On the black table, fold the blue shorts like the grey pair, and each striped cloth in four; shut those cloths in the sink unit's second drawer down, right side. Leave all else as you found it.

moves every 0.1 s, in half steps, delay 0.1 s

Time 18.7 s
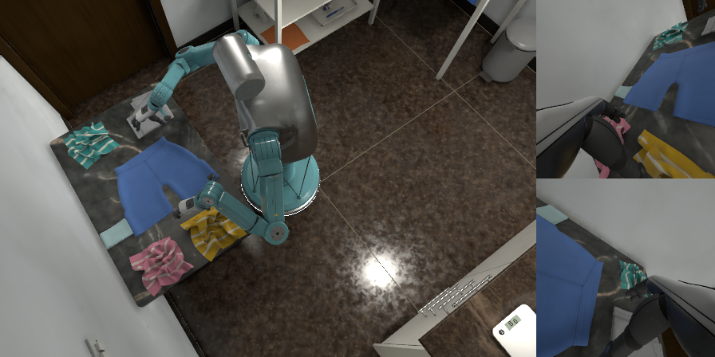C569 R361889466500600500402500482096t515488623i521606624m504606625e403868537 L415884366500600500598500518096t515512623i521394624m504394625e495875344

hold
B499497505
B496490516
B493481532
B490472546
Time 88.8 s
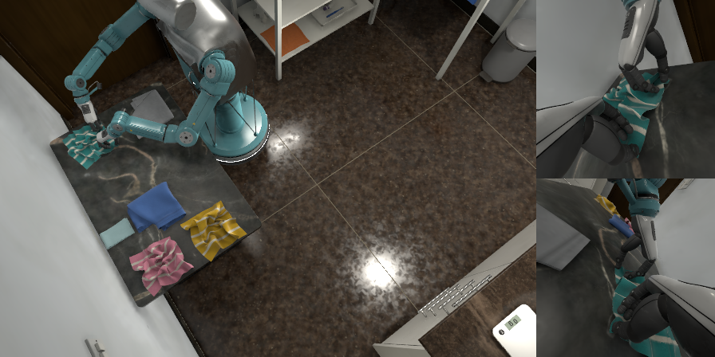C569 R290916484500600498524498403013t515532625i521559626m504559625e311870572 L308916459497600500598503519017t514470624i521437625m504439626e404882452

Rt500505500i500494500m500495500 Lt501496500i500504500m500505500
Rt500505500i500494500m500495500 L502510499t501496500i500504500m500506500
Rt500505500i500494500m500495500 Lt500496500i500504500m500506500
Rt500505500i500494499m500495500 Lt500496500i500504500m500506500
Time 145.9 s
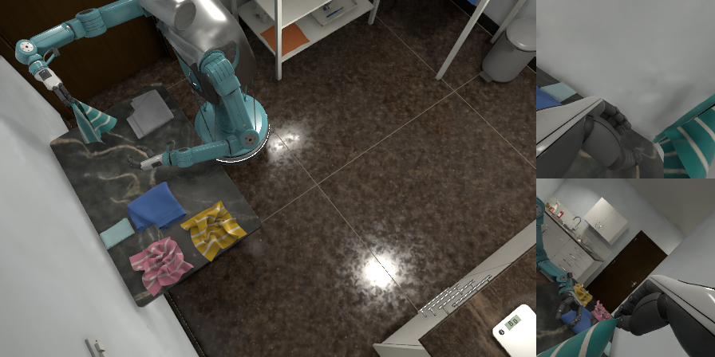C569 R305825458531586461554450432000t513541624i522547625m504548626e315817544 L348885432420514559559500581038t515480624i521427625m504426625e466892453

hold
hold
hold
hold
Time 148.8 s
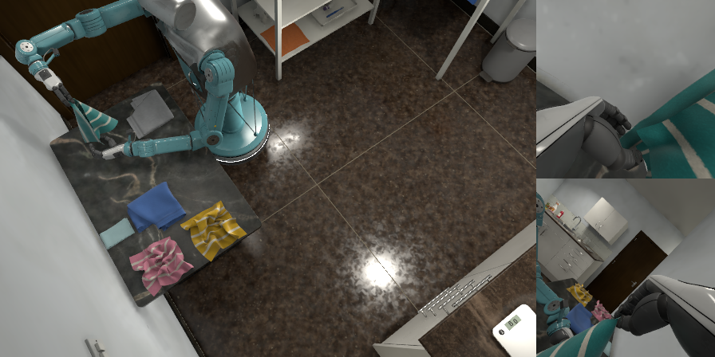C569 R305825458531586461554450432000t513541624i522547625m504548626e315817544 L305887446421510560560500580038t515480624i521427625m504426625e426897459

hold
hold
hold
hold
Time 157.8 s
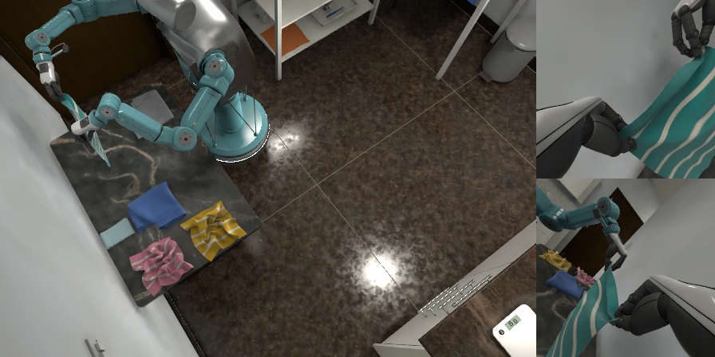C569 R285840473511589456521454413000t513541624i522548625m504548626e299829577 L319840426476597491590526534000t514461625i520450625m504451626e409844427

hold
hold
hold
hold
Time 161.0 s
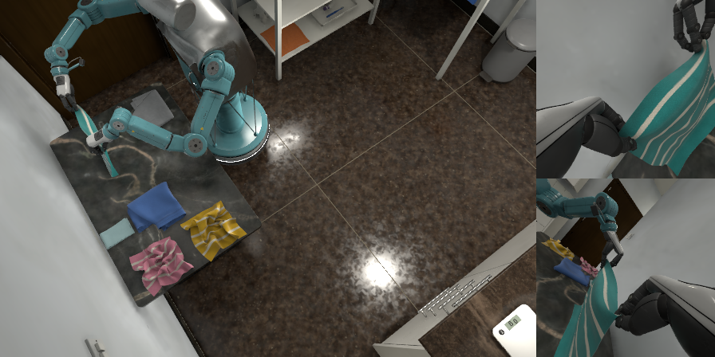C569 R288864476508589455515455412000t513541624i522549625m504548626e298841585 L323866427480598492592521534000t514461625i520450625m504451626e417857426

R524524517 L524526517
R524526517 L522526516
R522524516 L521522514
R521522514 L521522514
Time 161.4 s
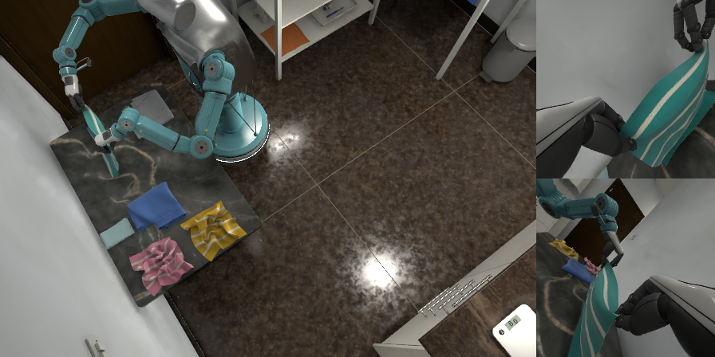C569 R293870479508589455515455412000t513541624i522549625m504548626e298842591 L328871430480598493592521534000t514461625i520450625m504451626e423861426

R519522515 L519522515
R519522515 L519520515
R518520514 L518520514
R518518514 L517518512
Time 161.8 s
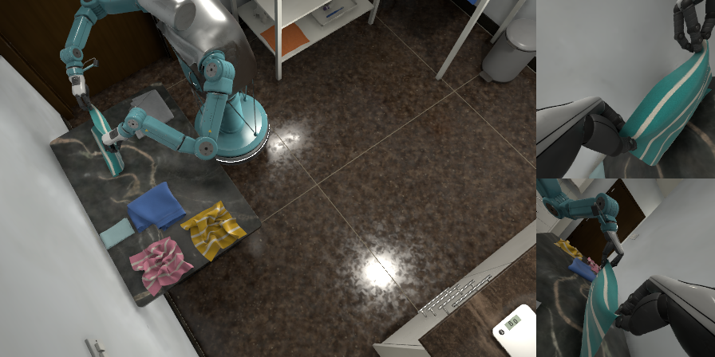C569 R298875482508589455515455412000t513541624i522549625m504548626e299844595 L332876434480598493592521534000t514461625i520450625m504451626e427864426

R517518512 L517518512
R516516511 L516516511
R516514511 L516516511
R513514510 L514514512
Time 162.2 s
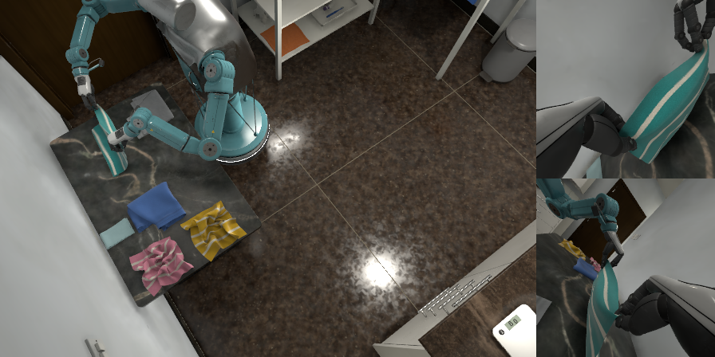C569 R301878485508589455515455412000t513541624i522549625m504548626e299845598 L336879436481598493592521534000t514461625i520450625m504451626e431866426

R513514510 L513514510
R513514510 L512514509
R513514510 L512514509
R512512509 L512512509
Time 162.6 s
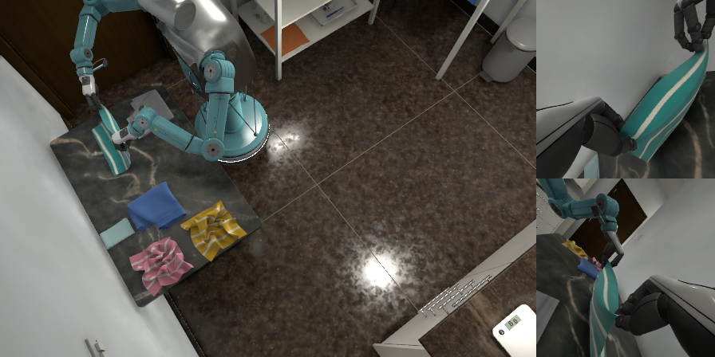C569 R304881487508589455515455412000t513541624i522549625m504548626e300846600 L339883438481598493592521534000t514461625i520450625m504451626e434868427

R506508505
Re498492501 L504504502
R500500500
L500500500
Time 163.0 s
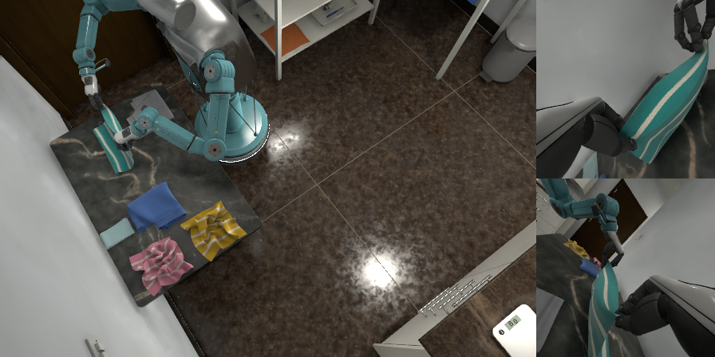C569 R305883488508589455515455412000t513541624i522549625m504548626e300846601 L340884439481598493592521534000t514461625i520450625m504451626e436869427

hold
hold
hold
hold
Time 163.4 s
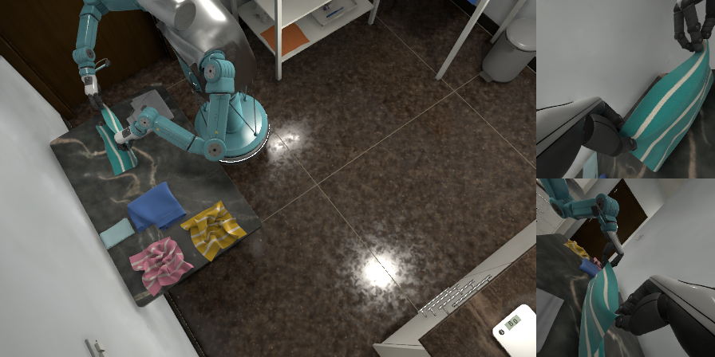C569 R305883488508589455515455412000t513541624i522549625m504548626e300845601 L340884439481598493592521534000t514461625i520450625m504451626e436869427

hold
hold
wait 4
R496508498 L496508498500500497500
R493516498500498500500 L492514496501500494500
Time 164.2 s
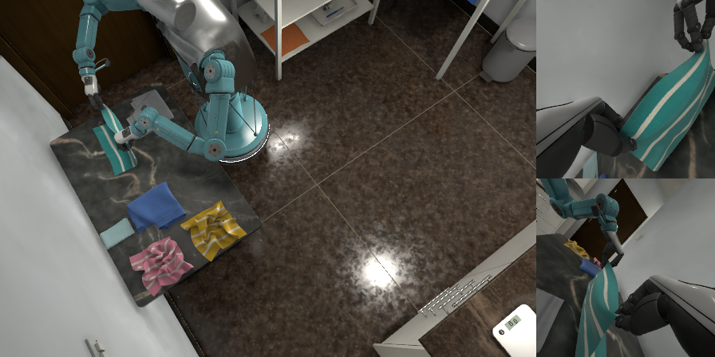C569 R305883488508589455515455412000t513541624i522549625m504548626e300845601 L340884439481598493592521534000t514461625i520450625m504451626e436869427

R490520497500496500500 L489518496502500493500
R489520496498496501500 L489520496502500493500
R488522494500496503500 L489522493502500493500
R488522494501496502500 L488524494502500493500
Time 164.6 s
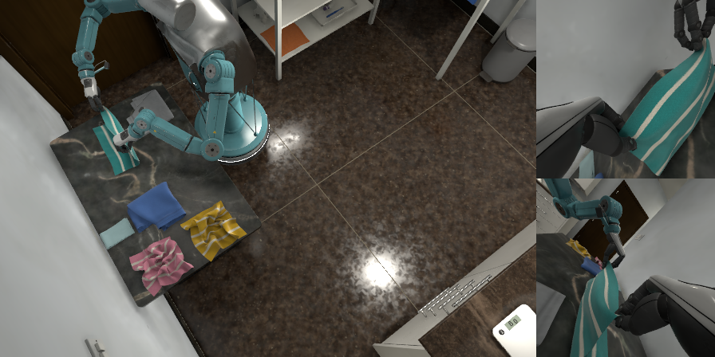C569 R303887487509589455517454413000t513541624i522549625m504548626e300849600 L338888438485599494592516535000t514461625i520450625m504451626e433870428

R486526495500496500500 L485524494504500492500
R484528492500494500500 L483526491504500489500
R481530492500494500500 L480528490506500488500
R480530490497494500500 L479530489505500486500
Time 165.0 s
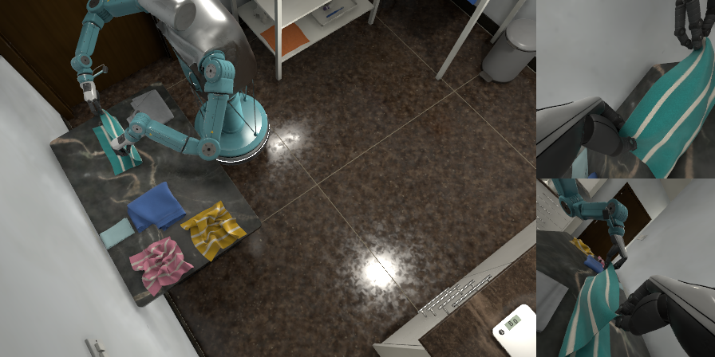C569 R301892486510589456521455413000t513541624i522549625m504548626e301854597 L335893437492600497593509535000t514461625i520450625m504451626e429870429

R480532490497496500500 L477530487505500486500
R480532490497496500500 L476528486505500486500
R480530490497494500500 L476530486506498485500
R480530490497494500500 L477530487506500485500
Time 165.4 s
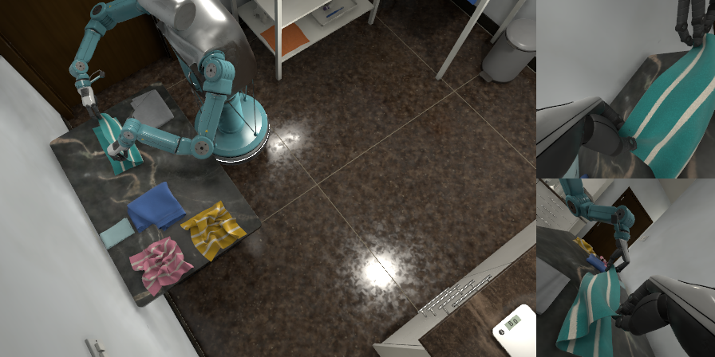C569 R296899484512588455524453415000t513541624i522548625m504548626e303860593 L331900434502600501594497535000t514461625i520450625m504451626e422870431

R480530490497494500500 L479528489506500485500
R483528491498494501500 L480526490506500485500
R484526492500496500500 L481526489505500484500
R485524494500496500500 L484522489505500486500
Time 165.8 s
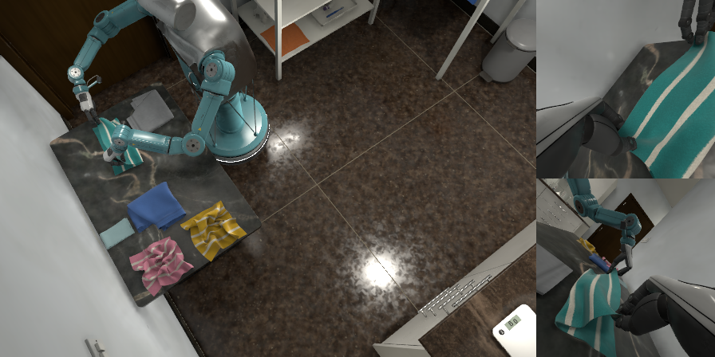C569 R292905482515587454528451417000t513541624i522548625m504548626e306866586 L327906432514599506592485535000t514461625i520450625m504451626e413869434

R487522493500496500500 L485520491503500488500
R489520493500496500500 L487518493504500489500
R489518496500496500500 L487518493504500489500
R490516497500496500500 L489516493503500490500
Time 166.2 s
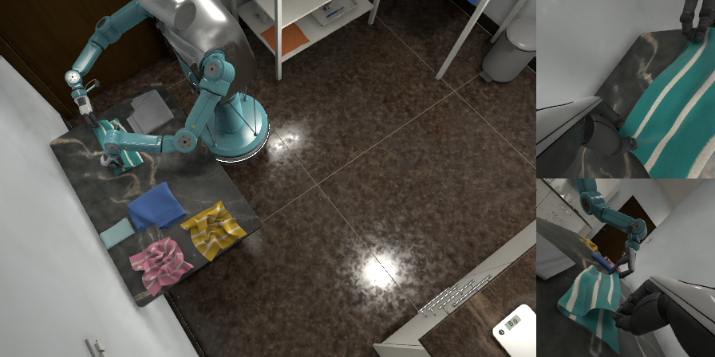C569 R289910480517587454530451418000t513541624i522548625m504548626e307868580 L324910430524597509590474534000t514461625i520450625m504451626e406866437

R495510496 L495508496
hold
L500500500500500500500
hold
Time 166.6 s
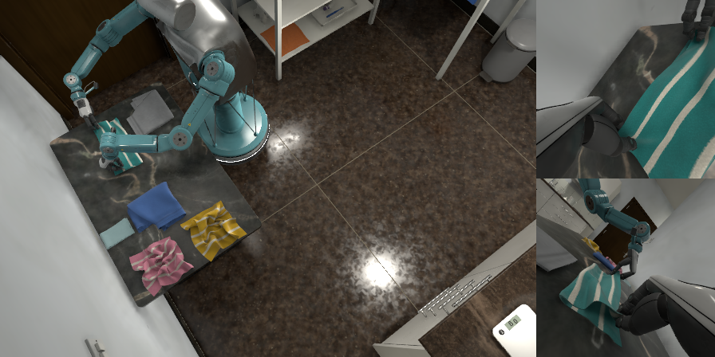C569 R288912479518587454532451419000t513541624i522548625m504548626e308868577 L322912430529595510589470534000t514461625i520450625m504451626e402865439

hold
hold
R498502501497498500500 L502502499502498499500
R496504501496496498500 L500504497500496497500
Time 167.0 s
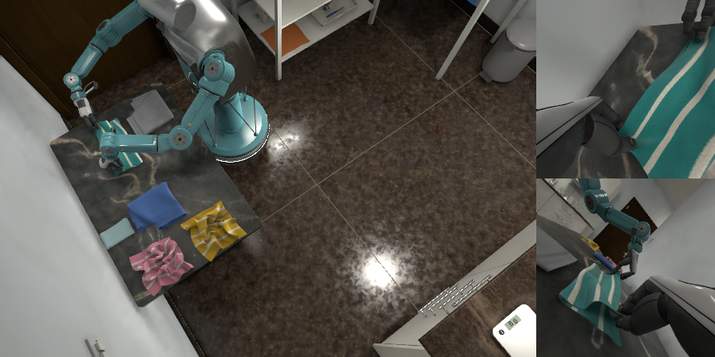C569 R288912479518587454532451419000t513541624i522548625m504548626e308868577 L322912430529595511589469534000t514461625i520450625m504451626e402865439

R492504499496496498500 L498506497500496497500
R492504499496496498500 L498506497502494496500
R493504501496496498500 L499506498502494496500
R494504499
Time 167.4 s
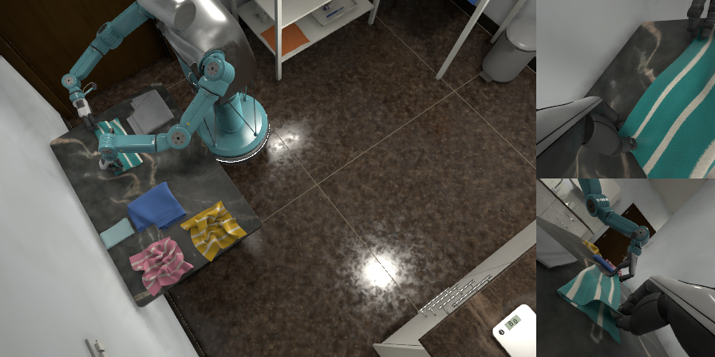C569 R287913479520585451533447422000t513541624i522548625m504548626e309869574 L322914429531594513587467537000t514461625i520450625m504451626e400864440

R497502500499498498500 L500502497502498499500
hold
L500500500500500500500
hold
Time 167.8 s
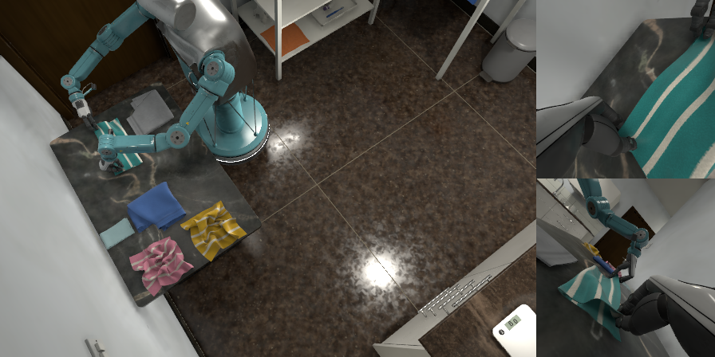C569 R287913479522584451534446423000t513541624i522548625m504548626e310869571 L322914429531594514586466538000t514461625i520450625m504451626e399864440

hold
R496498501501500502500 L499500496498500501500m500505497
R494496502t503505498i499498499m500501499 L496500495497500502500t501493497i500503498m500500498
Rt502494500i500512502m500512500 L496498495498500504500t501504499i501492501m500489500
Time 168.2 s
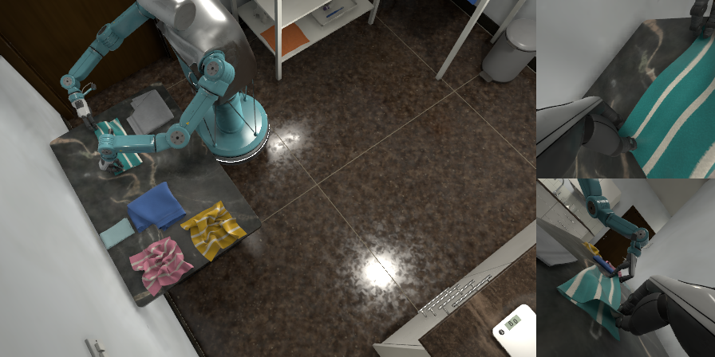C569 R286913479521585451534447423000t513541624i522549625m504548626e310868571 L322914429531594513586467538000t514461625i520449626m504451626e400864440

R497498502t502487500i500516501m500515500 L496498495496500505500t501512499i501485500m500483499
R498498504t502486500i499518500m501518500 L496500495498500507500t500514500i500482500m500483500
R498498504i499515499m501511500 L496502498498502507500i500489499m500490499
R498498504t500495500i499507499 L495500496498502507500t500505500m500496500
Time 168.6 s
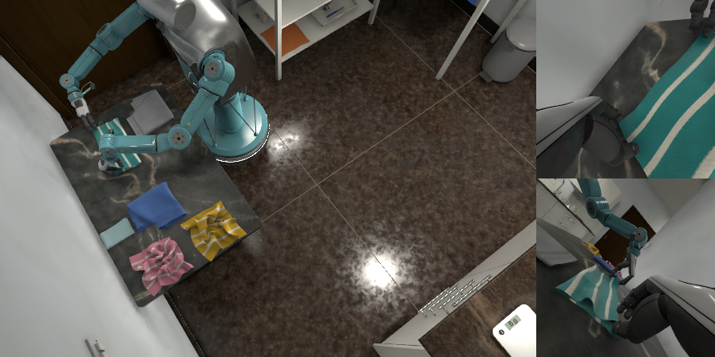C569 R285913480521585451534447422021t515529624i521564626m504565626e309868571 L321914428527596512588471539022t515471624i521434626m504434625e401865440

R496498505t500499500m500501500 L494500495496500508500t500501500
R495498506i500499499 L492498493496500508500
R493498508 L489498493496500508500
R490498510 L487500490496500508500
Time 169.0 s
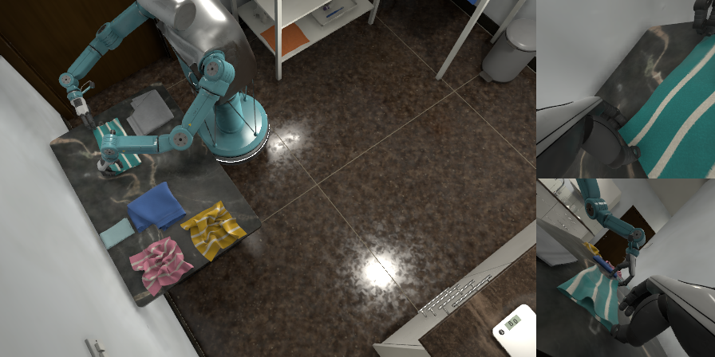C569 R285912481521585451534447423027t515526624i521568625m504567626e309868572 L319914426521597509589477539027t515474624i521432625m504432625e402866439

R490498513 L486500488496500511500
R488498514 L484498489496500511500
R488498514 L483498488496500511500
R488496514e495488509 L485500487496500511500
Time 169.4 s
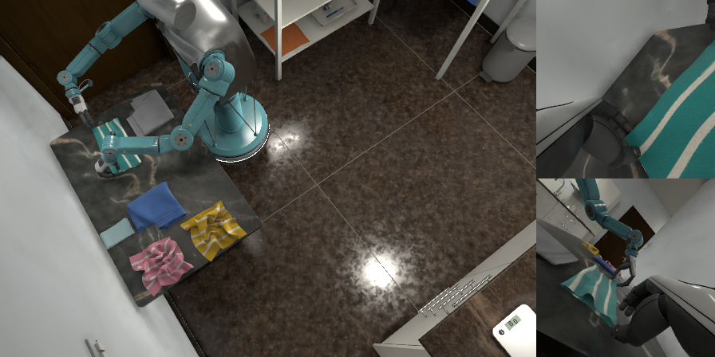C569 R282912484521585451534447423027t515526624i521568625m504567626e309867573 L315914424514599506591485539026t515474624i521432625m504432625e403866439

R491496515 L487500487496500511500
R491496515 L490498487495500509500
R494496512503500500500 L491498489495500509500
R497492510505500504500 L493496488496500508500
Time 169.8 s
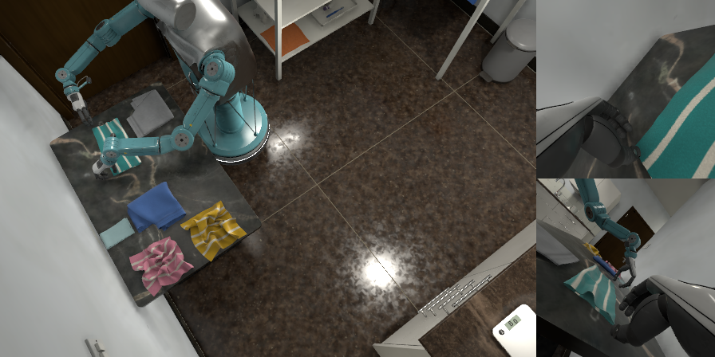C569 R280911487521585452534447422027t515526624i521568625m504567626e307866575 L312913421507600502592493540026t515474624i521432625m504432625e403867439

R502488509508500504500 L496492488498502504500
R503482508508500504500 L497486490500504503500e501488492
R503478508508500504500 L498484491500504503500
R505476506508500504500 L498482491
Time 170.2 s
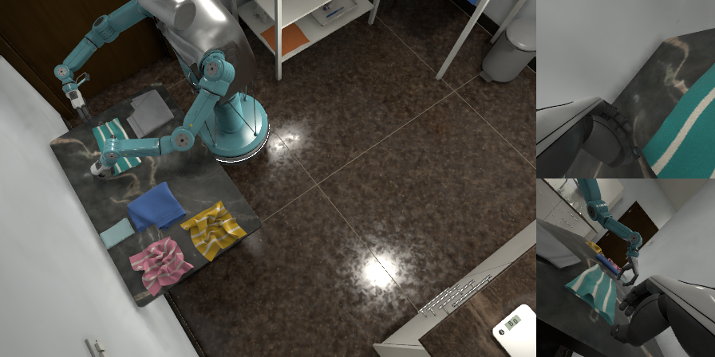C569 R280908489519588456536452420027t515526624i521568625m504567626e306864579 L311911419503600501592497538026t515474624i521432625m504432625e404866438

R508476507507500502500 L499480493500502503500
R509476505507500502500 L499478493
R508476504507500502500 L499480493498502501500
R508476504507500502500 L499480493498502501500
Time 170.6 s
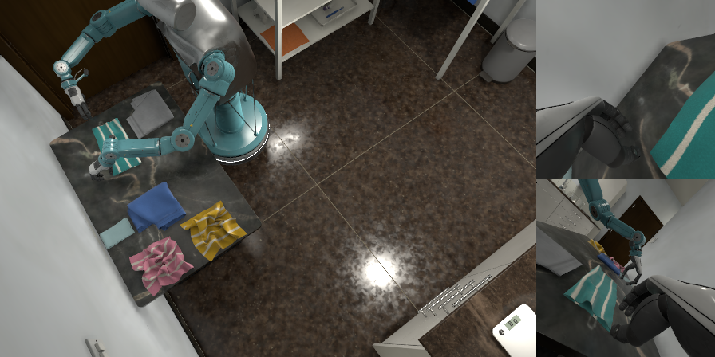C569 R282903490517591461537458417027t515526624i521568625m504567626e304861584 L311907417501600501593498537026t515474624i521432625m504432625e404864437

R508478504504500502500 L501482494498502501500
R508478504504500502500 L501482494500502503500
R508480504504500502500 L501484494
R504488502 L500490497
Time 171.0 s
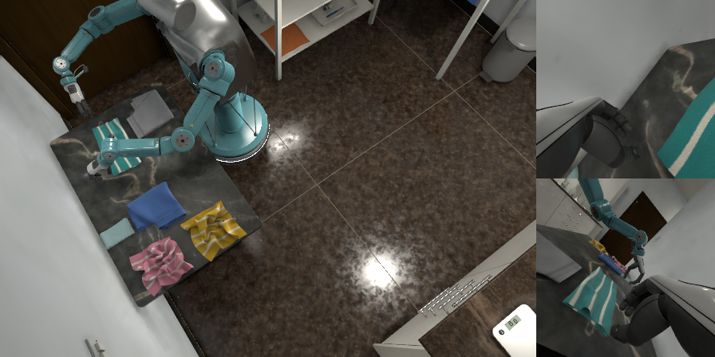C569 R284898491515592465537462415026t515526624i521568625m504567626e302858587 L311903416500600500593500535026t515474624i521432625m504432625e405863436

hold
L500498500
hold
hold
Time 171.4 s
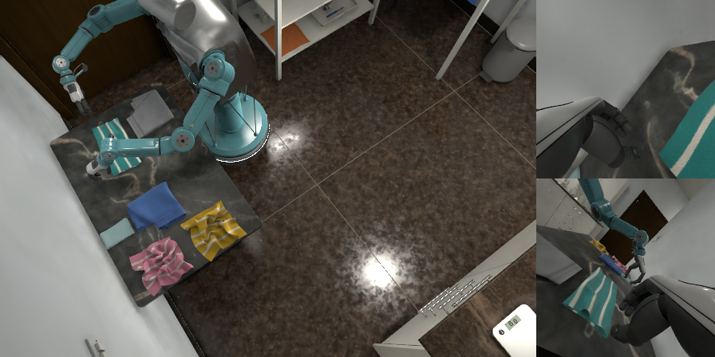C569 R284897492515593465537462415026t515526624i521568625m504567626e302857588 L311902415500600500594500535026t515474624i521432625m504432625e405862435

hold
R517500479507498502500t500494500i500506500m500506500 L517484492498504501500
R534500459511496504500t500492500i500508500m500508500 L533468484500508503500
R545498447512494506500e497480454 L547458479500508503500
R547500443515492506500 L552456479500510503500
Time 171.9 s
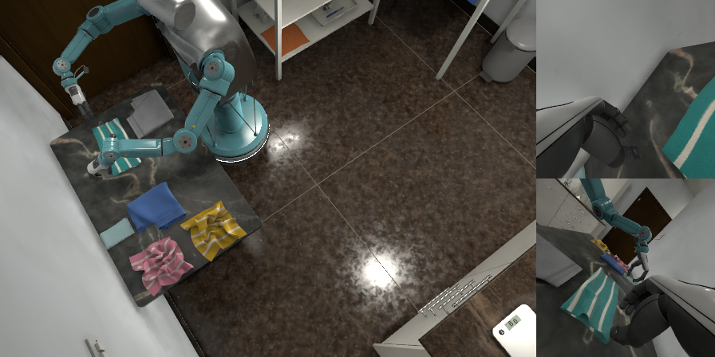C569 R287897487514594469539466414035t515522624i521572625m504572626e302856584 L315898414499600499594501533026t515474624i521432625m504432625e409862433

R550504438517492509500 L562454479500510503500
R554506435519492511500 L572458479499512506500
R552508437517492509500 L582466482499514506500
R550512441515494506500 L589472487500514503500
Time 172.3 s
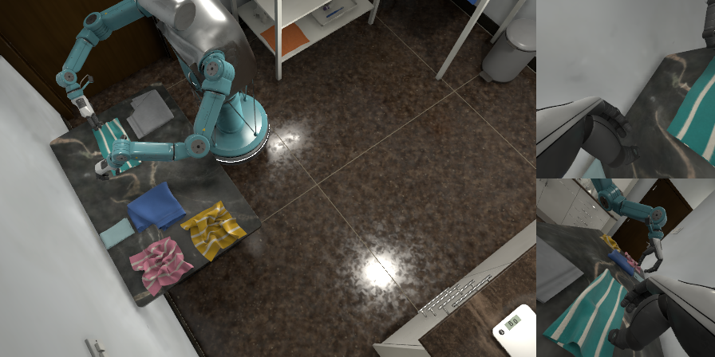C569 R298898475509598482546480413042t515519624i521575625m504575626e303851570 L328889409495600498597505525026t515474624i521432625m504432625e422861426

R545520444512496506500 L591478490501512502500e592484479
R540526451511496507500 L591482493501512502500
R534526459508498507500 L585488495501510502500
R527526466506498505500 L576492499501508502500
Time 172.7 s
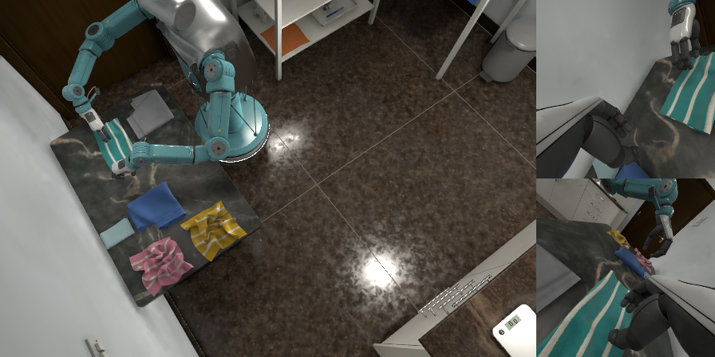C569 R307902463505600493550491414042t515518624i521575625m504575626e309850554 L347883407493600498598507516026t515474624i521432625m504432625e442858422

R520526474506498505500 L567494501501508502500
R515524481506498505500 L557498501500508500500
R507514489 L533500500500504500500
L510500500
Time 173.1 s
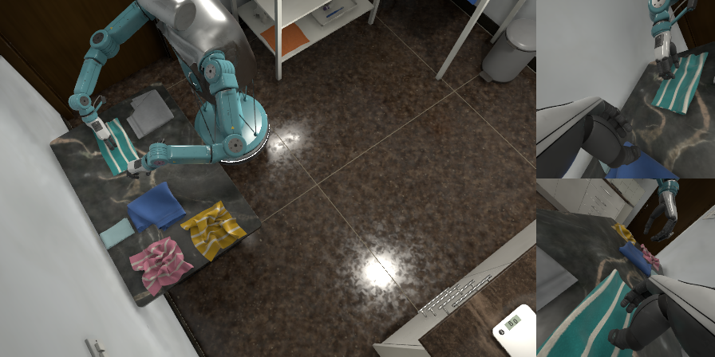C569 R312908457502600498551497414042t515518624i521575625m504575626e315851545 L362882407491600499599509510026t515474624i521432625m504432625e458854422

R500500500
hold
R500502500e500494497
R500506500e500496497
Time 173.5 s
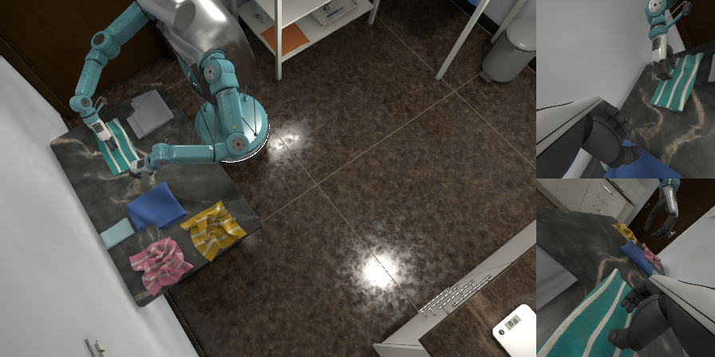C569 R312908457501600498552498414042t515518624i521575625m504575626e316851544 L363882407491600499599509509026t515474624i521432625m504432625e460854422

R500508500
R501514502
R501518502500502500500
R504518502
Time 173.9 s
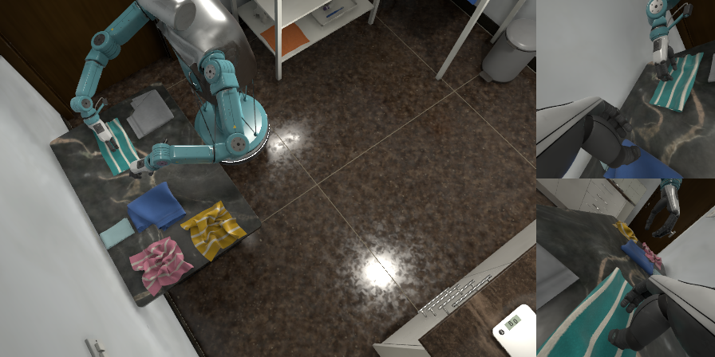C569 R313910457501600498552498414042t515518624i521575625m504575626e316851544 L363882407491600499599509510026t515474624i521432625m504432625e459854422

R504518502500502500500
R501516502499502498500
R501512502
R500506500
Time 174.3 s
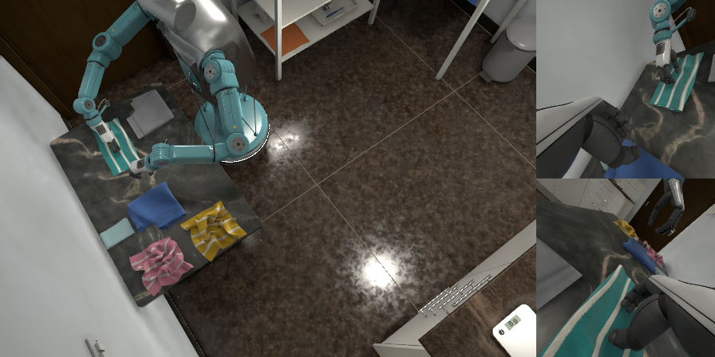C569 R313914457502600498550497414042t515518624i521575625m504575626e316853545 L363882407491600499599509510026t515474624i521432625m504432625e459854422

hold
hold
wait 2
R500502500
R500504500
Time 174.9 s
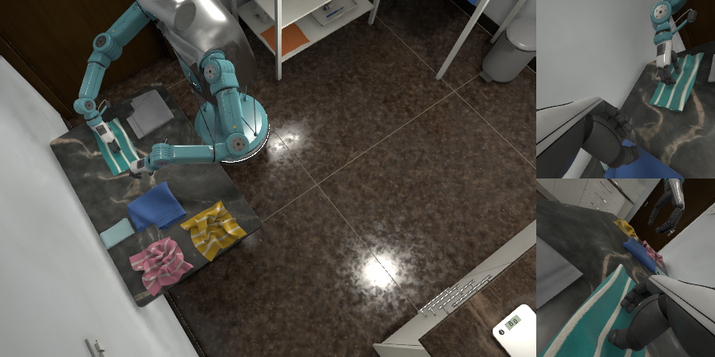C569 R313915457502600498550497413042t515518624i521575625m504575626e317854545 L363882407491600499599509510026t515474624i521432625m504432625e459854422

R500506500
R500506500
R500506500
R500506500
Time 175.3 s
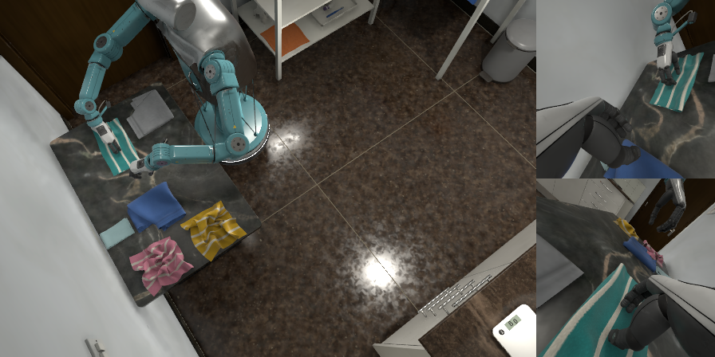C569 R313916457502600498550497413042t515518624i521575625m504575626e317854544 L363882407491600499599509510026t515474624i521432625m504432625e459854422

hold
hold
R500506500
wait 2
Rt500506500i500496500m500494499
hold
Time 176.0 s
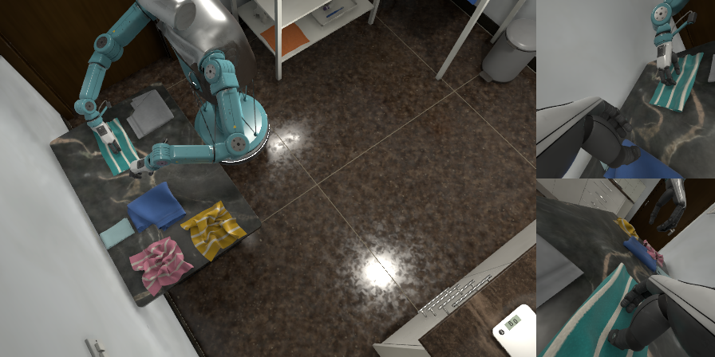C569 R313916457502600498550497413043t515518624i521575625m504575626e317854544 L363882407491600499599509510026t515474624i521432625m504432625e459854422

Rm500495500
Rt500505500i500496500m500496500
Rt500504500i500496500m500496500
R501506502t500504500m500495500
